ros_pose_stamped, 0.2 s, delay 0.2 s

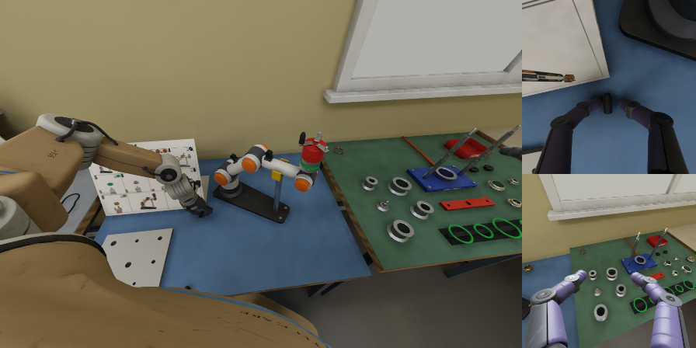R 529 -341 448, 85 15 -51, 17 -99 0, 66, tips 0 -42 146, 0 41 147. L 338 423 3, 16 6 -99, 34 -94 0, 22, tips 0 21 145, 0 -18 145. Base. Head 24 47. Camera 91 32 663, 62 28 -73, 41 -91 0
right_pose: {position: {x: 0.5292, y: -0.3408, z: 0.4476}, orientation: {x: -0.866, y: -0.075, z: -0.492, w: 0.043}}
right_gripper: {position: 0.0662}
right_thumb: {thumb_x: 0.0000, thumb_y: -0.0417, thumb_z: 0.1461}
right_index: {index_x: 0.0000, index_y: 0.0411, index_z: 0.1468}
left_pose: {position: {x: 0.3380, y: 0.4225, z: 0.0033}, orientation: {x: -0.981, y: -0.174, z: -0.084, w: 0.016}}
left_gripper: {position: 0.0220}
left_thumb: {thumb_x: 0.0000, thumb_y: 0.0206, thumb_z: 0.1450}
left_index: {index_x: 0.0000, index_y: -0.0180, index_z: 0.1451}
base: {forward: 0.0000, left: 0.0000, turn_left: 0.000}
head: {pan: 0.420, tilt: 0.819}

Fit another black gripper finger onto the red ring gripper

right_pose: {position: {x: 0.5291, y: -0.3414, z: 0.4474}, orientation: {x: -0.866, y: -0.074, z: -0.492, w: 0.044}}
right_gripper: {position: 0.0664}
right_thumb: {thumb_x: 0.0000, thumb_y: -0.0423, thumb_z: 0.1461}
right_index: {index_x: 0.0000, index_y: 0.0413, index_z: 0.1468}
left_pose: {position: {x: 0.3377, y: 0.4243, z: 0.0008}, orientation: {x: -0.981, y: -0.174, z: -0.089, w: 0.017}}
left_gripper: {position: 0.0088}
left_thumb: {thumb_x: 0.0000, thumb_y: 0.0178, thumb_z: 0.1463}
left_index: {index_x: 0.0000, index_y: -0.0168, index_z: 0.1468}
